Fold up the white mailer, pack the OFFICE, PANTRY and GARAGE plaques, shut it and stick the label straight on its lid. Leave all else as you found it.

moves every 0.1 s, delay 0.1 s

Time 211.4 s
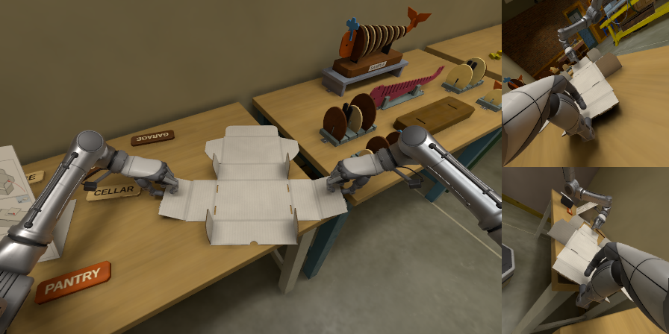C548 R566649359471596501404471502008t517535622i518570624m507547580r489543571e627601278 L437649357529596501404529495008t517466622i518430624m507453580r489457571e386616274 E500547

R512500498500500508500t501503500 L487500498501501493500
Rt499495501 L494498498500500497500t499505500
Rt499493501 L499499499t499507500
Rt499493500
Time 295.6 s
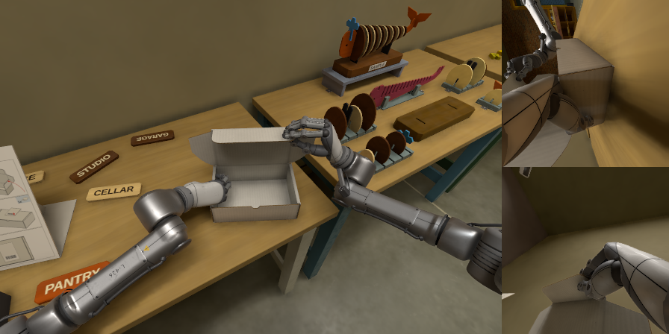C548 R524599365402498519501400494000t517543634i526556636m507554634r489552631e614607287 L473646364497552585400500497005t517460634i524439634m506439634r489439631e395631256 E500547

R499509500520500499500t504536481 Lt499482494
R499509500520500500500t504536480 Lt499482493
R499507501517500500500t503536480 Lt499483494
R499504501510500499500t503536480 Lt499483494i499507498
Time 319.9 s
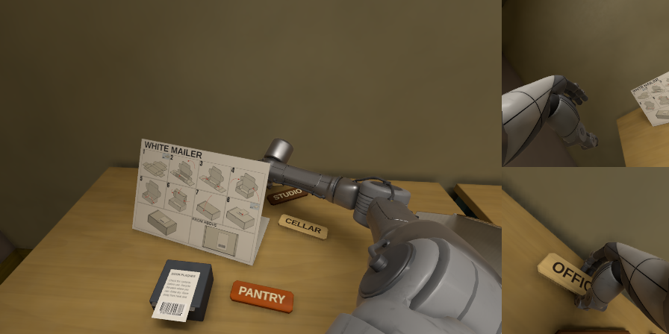C537 R518659440500600500493500600049t513517634i526582635m507582635r489544572e575600345 L361546254498573569503569428075t511494634i525404635m507404635r489403631e374593146 E458536

R501502499t502523496i499489499m499491498r500500497
Rt502523495i498486498m500488497r500500497
Rt502523495r500500497
Rt501523495r500500497
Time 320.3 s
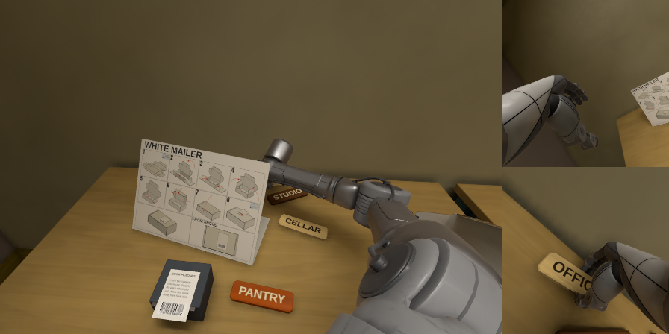C537 R518659440500600500493500600046t514520634i526582635m507582635r489544567e575600345 L361546254498572569503569428075t511494634i525404635m507404635r489403631e374593146 E458536

Rt501523495r500500497
Rt501523495r500501497
Rt501523495r500501497
Rt501523495
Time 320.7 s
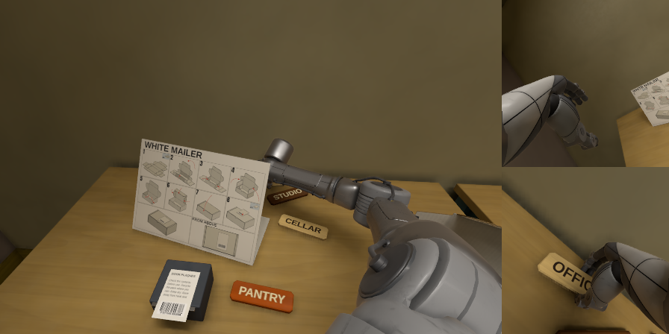C537 R518659440500600500493500600046t514520634i526582635m507582635r489544563e575600345 L361546254498572569503569428075t511494634i525404635m507404635r489403631e374593146 E458536

R501499499t501523495r500501498
R502494498t501523495e502494503
R507481498t501523495r500501499
R513468497t501523495i499488498
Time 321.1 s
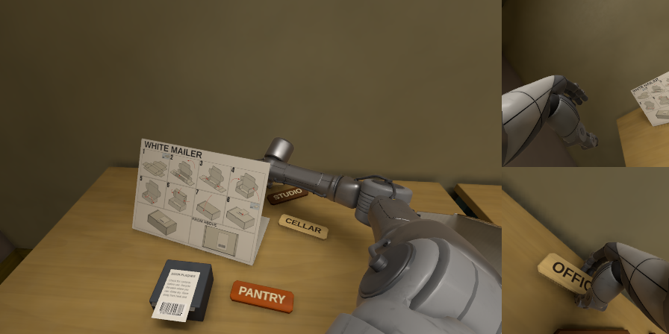C537 R518657440500600499493501600046t513519634i525581635m507582635r489546561e576599345 L361546254498573569503569427075t511494634i525404635m507404635r489403631e374593145 E458536

R518466495t501523495
R521471494t501523495
R522473495t501523495
R520476496t501523495
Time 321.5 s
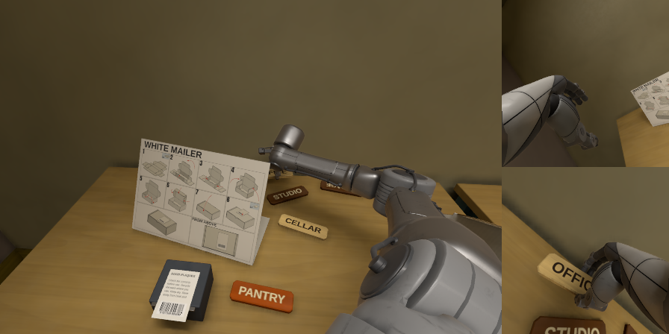C537 R526644438500600500493500600046t513519634i526581635m507582635r489546560e584591344 L361545254498573569503569428075t511494634i525404635m507404635r489403631e374593145 E458536

R513484497t501523495
Rt501523495
Rt501523495
Rt501523495
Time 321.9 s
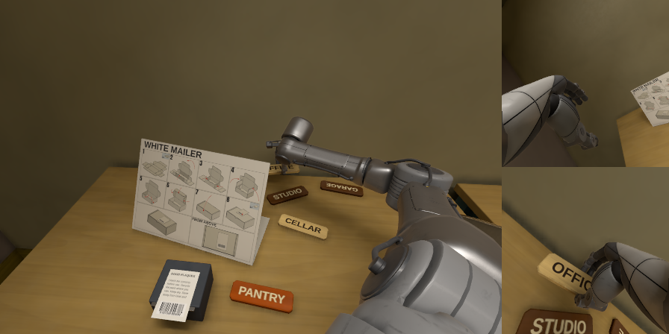C537 R530639437500600499493501600046t513519634i526581635m507582635r489546560e589586343 L361546254498573569503569428075t511494634i525404635m507404635r489403631e373593145 E458536

R499497498500499500500t501523495
R495490495502497501500t501523495
R490480492503494503500t501523495
R484468488505490505500t501523495
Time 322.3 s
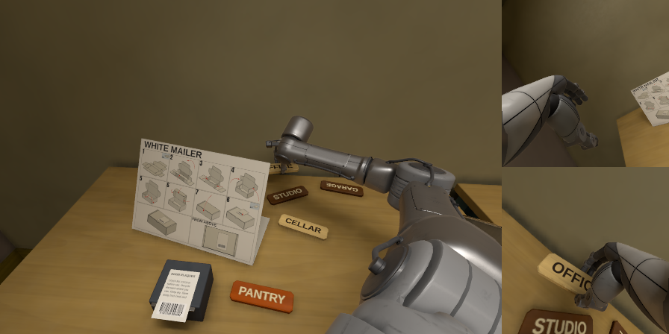C537 R529637436499600501490499600046t513519634i526581635m507582635r489546560e590586343 L361546254498573569503569427075t511494634i525404635m507404635r489403631e374593145 E458536

R479459485506487506500t501523495e514481497
R476456483506486506500t501523495e513480497
R476455483506486506500t501523495e511480498
R476455483507486507500t501523495
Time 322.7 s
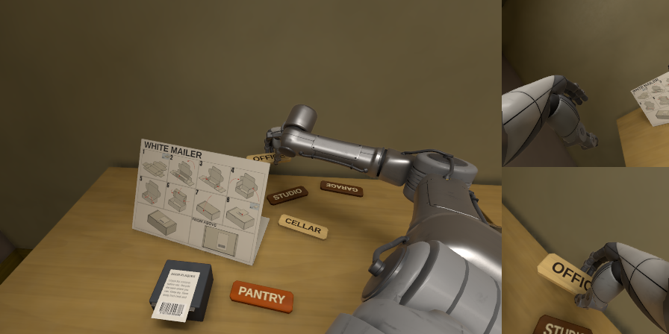C537 R519621431490599509472489595046t513519634i526581635m507582635r489546560e596579341 L361546254498573569503569428075t511494634i525404635m507404635r489403631e374593145 E458536

R476456483506485507500t501523495
R476456483506485507500t501523495m499489498
R476455483506485507500t501523495
R477455483507486507500t501523495
